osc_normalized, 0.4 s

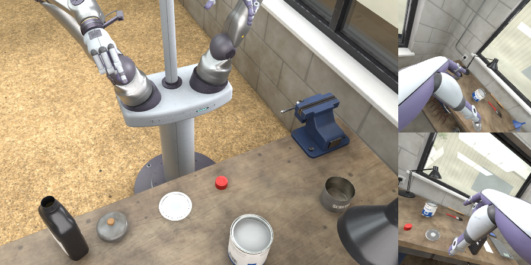R 350 -254 1214, 58 14 -80, 82 -9 57, 72, tips 17 -12 136, 28 115 137, 6 37 99, -11 30 88. L 286 99 1315, 76 -56 -34, -56 -82 10, 106, tips 17 12 136, 28 -115 137, 6 -116 138, -18 -116 134. Camera 1166 -329 1881, -62 24 -75, 35 94 0

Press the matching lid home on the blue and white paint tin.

[0.162, 0.137, -0.165, -0.424, 0.132, 0.049, -0.36, 0.000, 0.000, 0.000, 0.000, 0.000, 0.000, 0.000, 0.000, 0.000, 0.000, 0.000, 0.000, 0.000, 0.000, 0.000, 0.000, 0.000, 0.000, -1.00, 0.000, 0.000, 0.000, 0.000, 0.000, 0.000, 0.000, 0.000, 0.000, 0.000, 0.000, 0.000]
